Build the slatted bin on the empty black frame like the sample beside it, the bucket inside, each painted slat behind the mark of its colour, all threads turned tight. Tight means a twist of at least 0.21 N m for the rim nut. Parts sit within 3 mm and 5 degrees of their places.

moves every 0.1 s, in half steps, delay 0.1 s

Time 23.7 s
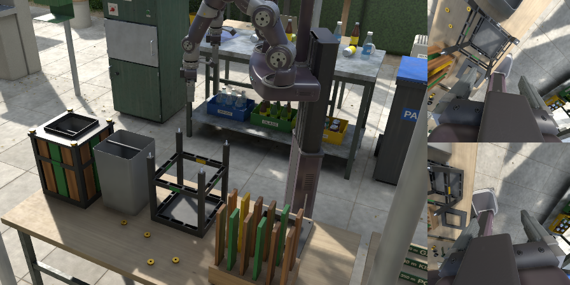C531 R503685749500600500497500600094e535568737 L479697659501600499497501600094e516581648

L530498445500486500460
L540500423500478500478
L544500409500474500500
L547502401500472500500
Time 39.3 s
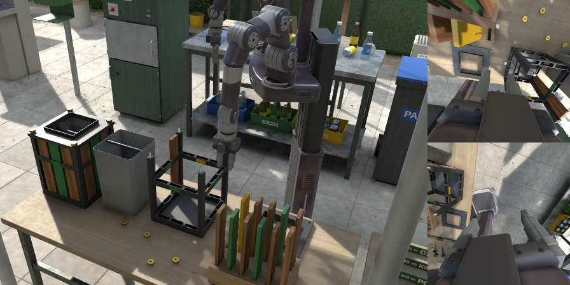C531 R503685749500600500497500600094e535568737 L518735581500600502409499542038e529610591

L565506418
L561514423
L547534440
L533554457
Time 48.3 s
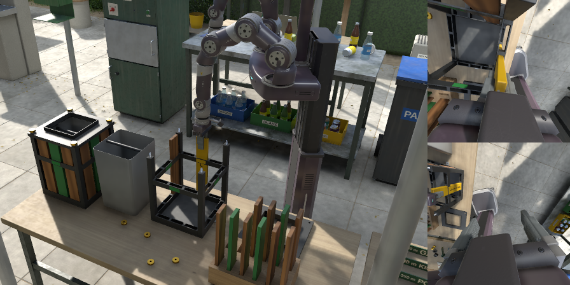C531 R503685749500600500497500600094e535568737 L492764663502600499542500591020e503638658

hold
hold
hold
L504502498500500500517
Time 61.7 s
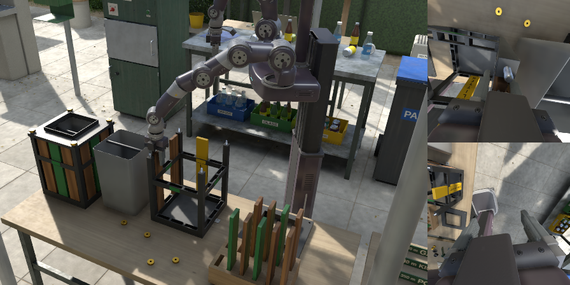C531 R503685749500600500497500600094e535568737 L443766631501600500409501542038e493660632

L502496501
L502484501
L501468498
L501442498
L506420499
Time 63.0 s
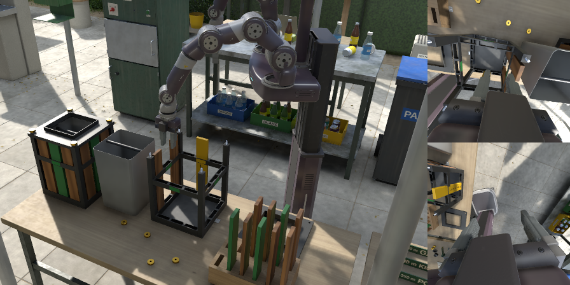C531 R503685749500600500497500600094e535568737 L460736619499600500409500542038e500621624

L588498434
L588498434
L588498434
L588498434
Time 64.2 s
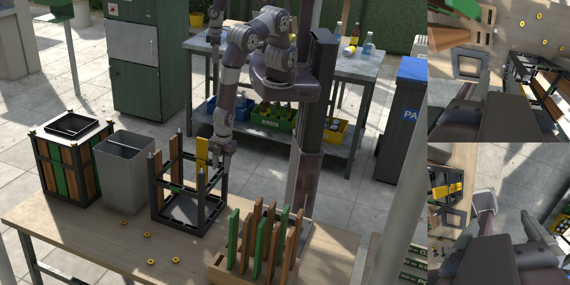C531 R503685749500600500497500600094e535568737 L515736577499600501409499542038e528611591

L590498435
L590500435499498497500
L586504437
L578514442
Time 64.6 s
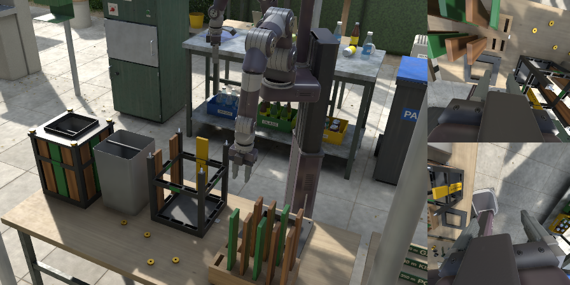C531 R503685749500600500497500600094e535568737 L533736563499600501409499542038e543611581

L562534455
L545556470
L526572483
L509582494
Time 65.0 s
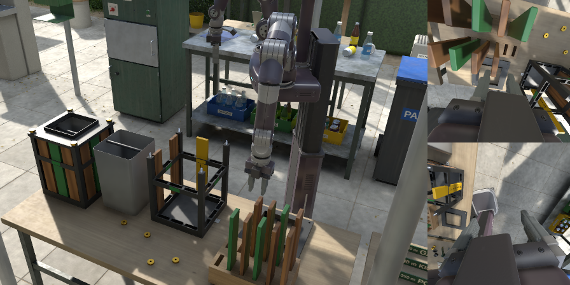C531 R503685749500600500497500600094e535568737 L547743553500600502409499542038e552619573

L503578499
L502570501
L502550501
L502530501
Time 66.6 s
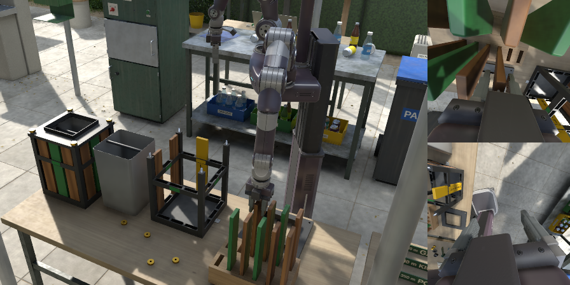C531 R503685749500600500497500600094e535568737 L548764552500600501409500542038e552639569

hold
hold
hold
L502492501
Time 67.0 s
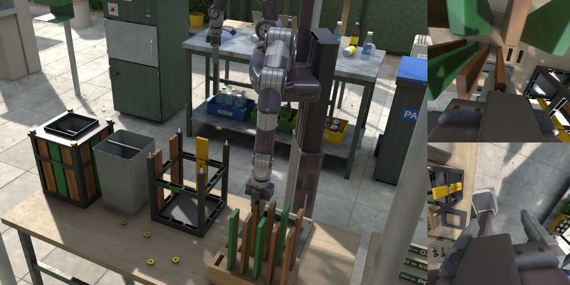C531 R503685749500600500497500600094e535568737 L548764552500600501409500542020e551639569

L502478501
L502456501
L501434503
L499420502500502500500
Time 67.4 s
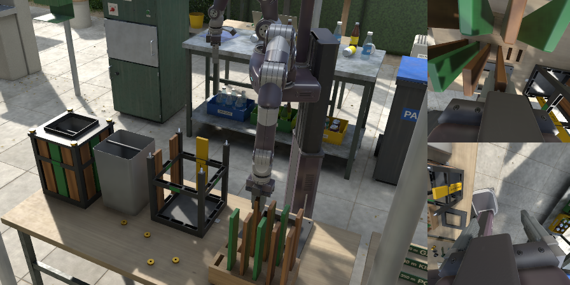C531 R503685749500600500497500600094e535568737 L548758552500600501409500542020e552634569

L499416502500504500500
L501412503500510500500
L501402503500520500500
L496394507500526500500
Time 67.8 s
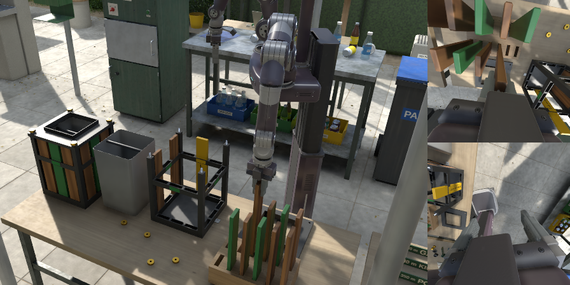C531 R503685749500600500497500600094e535568737 L547739552500600501412500547021e552618573

L490392515500530500500
L482396527500534500500
L474400538500538500500
L465414551500538500500
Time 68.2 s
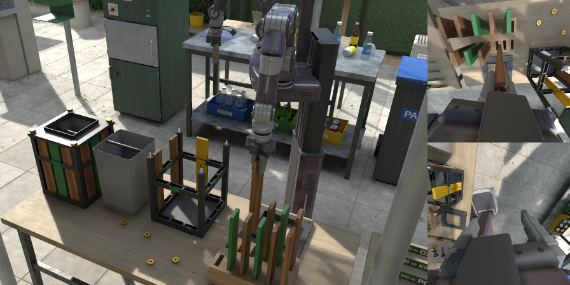C531 R503685749500600500497500600094e535568737 L545716556501600500425500566020e553598583

L456426562500538500500
L448440574500538500500
L442456579502536501500
L437472586502534501500
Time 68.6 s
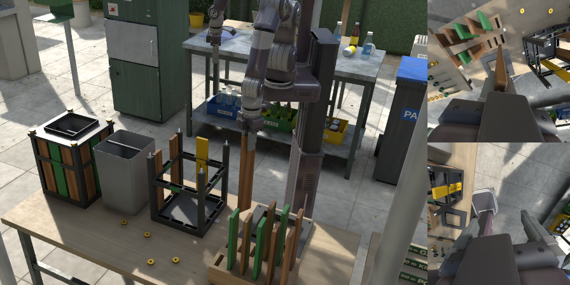C531 R503685749500600500497500600094e535568737 L534702570501600499447501585020e550584598

L438484588502532501500e472480546
Re500500500 L437492590502530501500e460480534
L436496587502528501500
L438498588503528499500
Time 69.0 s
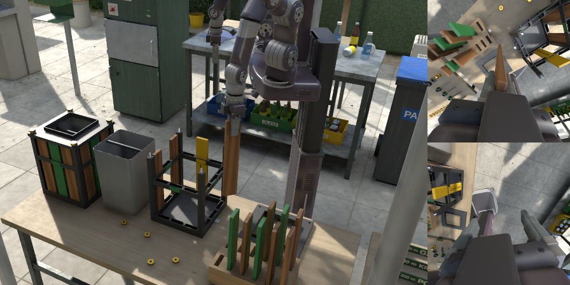C531 R503685749500600500497500600094e535568737 L521699588501600499468501595020e544579609

L437496590502528501500
L436498592502528501500
L434498591502528501500
L435498589502528501500
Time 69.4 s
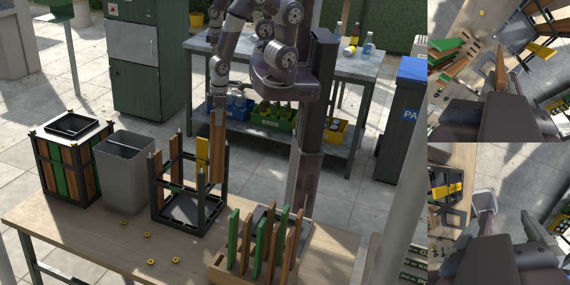C531 R503685749500600500497500600094e535568737 L507699607501600499488501599020e536579618

L437498590502528501500
L437498590502528501500
L437496590502528501500
L438496588502528501500
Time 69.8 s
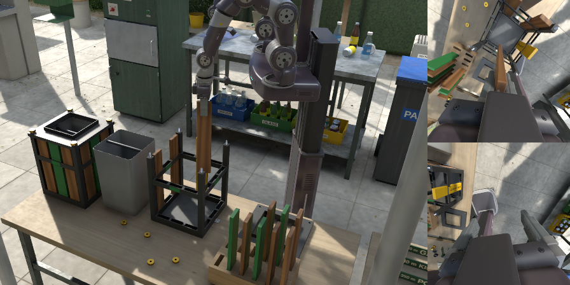C531 R503685749500600500497500600094e535568737 L493699626501600499509501600020e528581628

L435496589502528501500
L437498590502528501500
L439498591501528503500
L450500589502526504500
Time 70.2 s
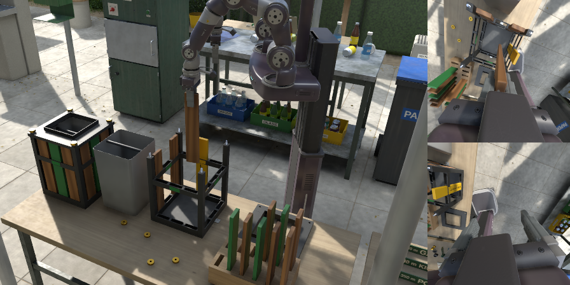C531 R503685749500600500497500600094e535568737 L479699645502600498529501596020e520585639

L469506585503522502500
L488510579502514501500
L502512569
L511510556
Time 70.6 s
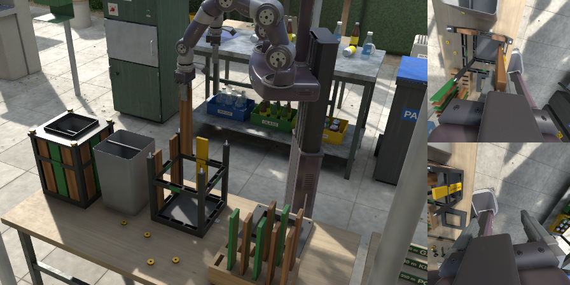C531 R503685749500600500497500600094e535568737 L473701663501600499542501591020e516590648

L511508537
L509504518
L506500506
hold
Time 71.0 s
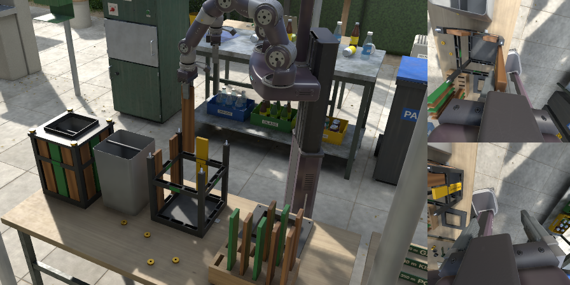C531 R503685750500600500497500600094e535568737 L475703670500600499542501591020e516592654

hold
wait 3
L504498498
hold
L502496497
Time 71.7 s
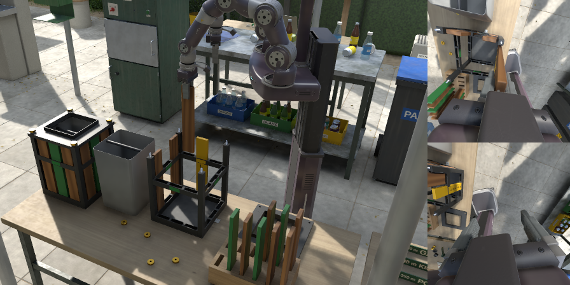C531 R503685749500600500497500600094e535568737 L475703670500600499542501591020e516592654

L502496497
hold
L504498498
L504504498
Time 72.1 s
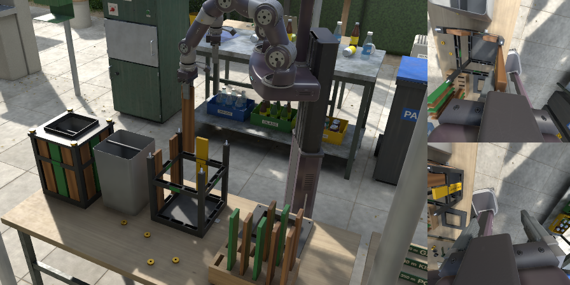C531 R503685749500600500497500600094e535568737 L475703670500600499542501591020e516592654

L504512498
L503520499
L503526499
L503534499
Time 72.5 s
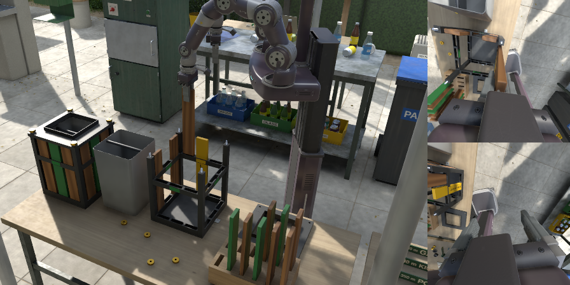C531 R503685749500600500497500600094e535568737 L475707670501600499542501591020e515594654

L501542498
L502560497
L504578498
L503590499
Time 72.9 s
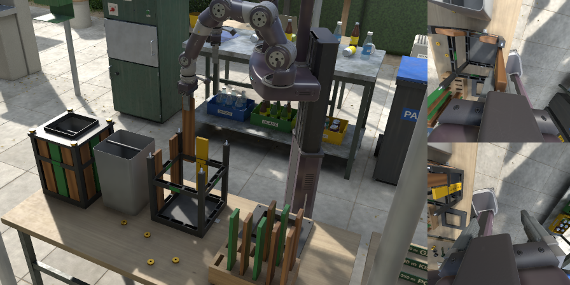C531 R503685749500600500497500600094e535568737 L475719670501600499542501591020e511601656

L503594499
L504594498
L504592498
L501580498500502500500
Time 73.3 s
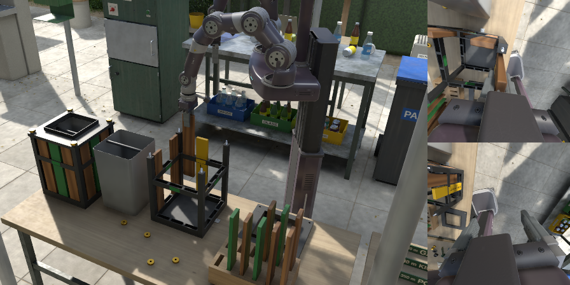C531 R503685749500600500497500600094e535568737 L475741670501600499542500591020e504618659

L503566499
L504548498
L504536498
L501530498
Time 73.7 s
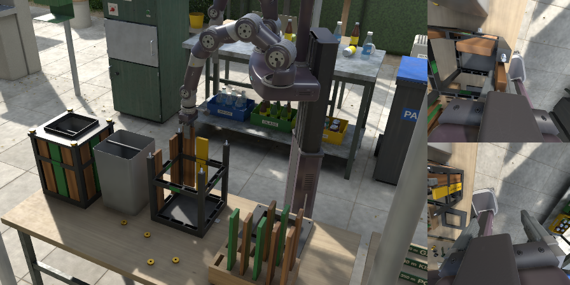C531 R503685749500600500497500600094e535568737 L475755670501600499543500590020e501632660

L501530498
L501530498
L501528498
L503522499
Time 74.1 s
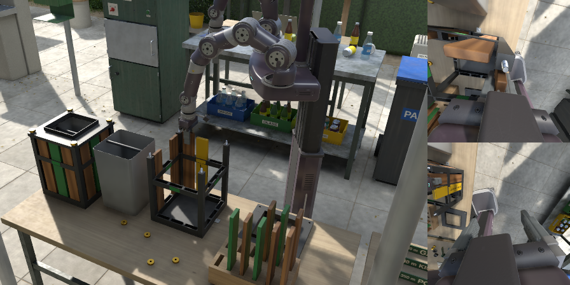C531 R503685749500600500497500600094e535568737 L475762670501600499543500590020e501640660

L503516499
L504508498
hold
hold
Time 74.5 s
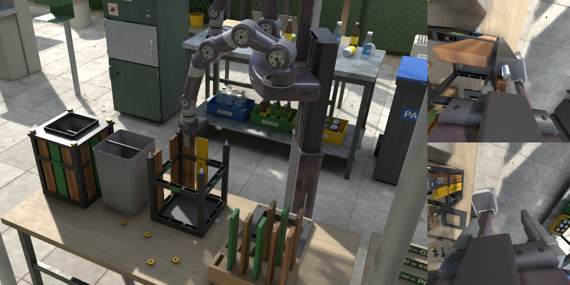C531 R503685749500600500497500600094e535568737 L475765670501600499543500590021e500643660

hold
L501502498500500500517
hold
hold
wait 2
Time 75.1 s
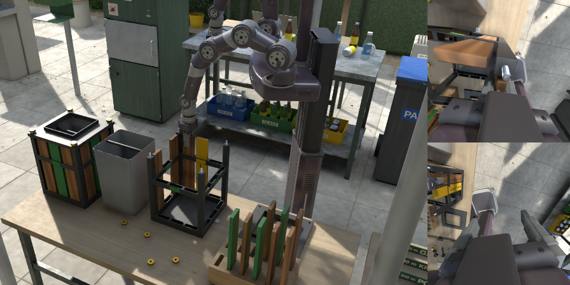C531 R503685749500600500497500600094e535568737 L475765670501600499543501590020e500644660

hold
L504490498
L504478498
L503454499
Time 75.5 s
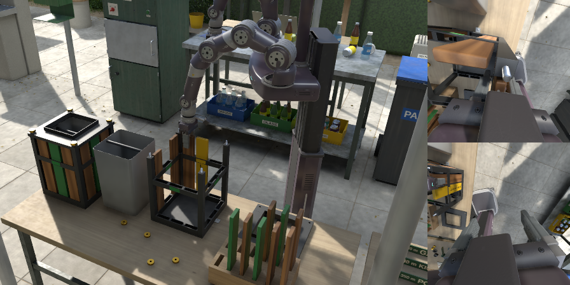C531 R503685749500600500497500600094e535568737 L475765670501600499543500590038e500643660

L503426499
L503412495502500501500
L506412484
L510426475500496500500
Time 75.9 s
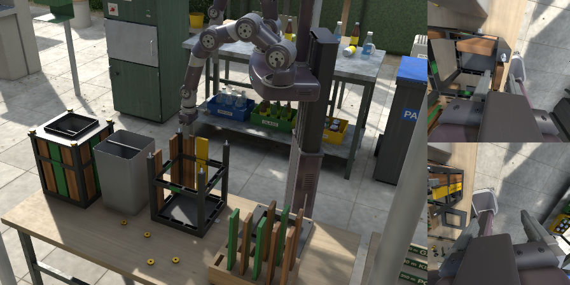C531 R503685749500600500497500600094e535568737 L475751670500600500543500590038e502630659

L513446470500492500500
L519462455500486500500
L525472435498476499500
L533482416499468497500
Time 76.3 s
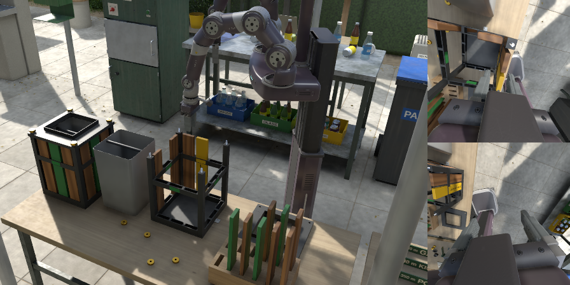C531 R503685749500600500497500600094e535568737 L478739663499600500537500593038e504617654

L537490402501464498500
L540498394500466500500
L541500393498466499500
L539498396498466499500
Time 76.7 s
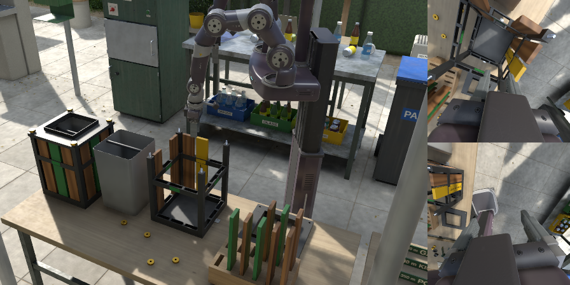C531 R503685749500600500497500600094e535568737 L485736643500600501513499599038e505612640

L542498395498464499500
L542500395498466499500
L541500393498466499500
L541498393498466499500
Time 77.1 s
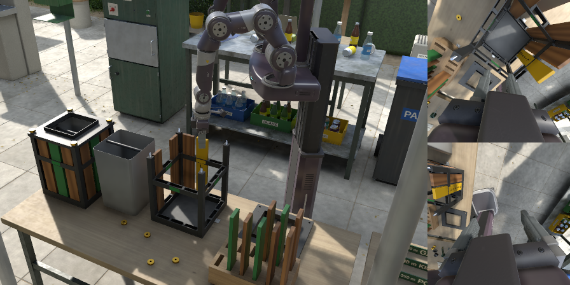C531 R503685749500600500497500600094e535568737 L493736621500600500488500599038e507610623

L540498394500466500500
L539498396500466500500
L539498396500466500500
L542498395498466499500
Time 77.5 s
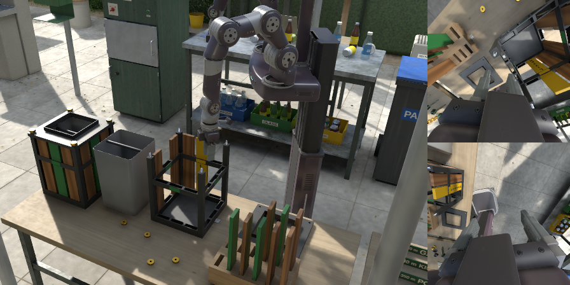C531 R503685749500600500497500600094e535568737 L501736599500600501463499593038e513610604

L540498394497466501500
L542498395498464499500
L541498393498464499500
L542498395498466499500
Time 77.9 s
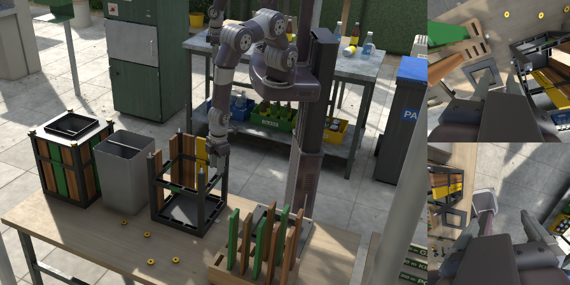C531 R503685749500600500497500600094e535568737 L510736576500600501440499580038e523611589

L542498395498466499500
L540498397498466499500
L540498397498466499500
L535502408498468499500
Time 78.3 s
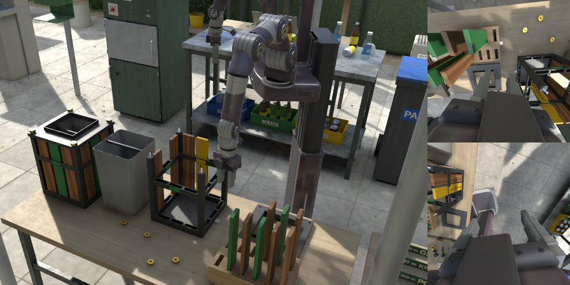C531 R503685749500600500497500600094e535568737 L518736554500600501421499562038e532614576

L529512425497470498500
L522524445497478498500
L516536462498488499500
L508554477
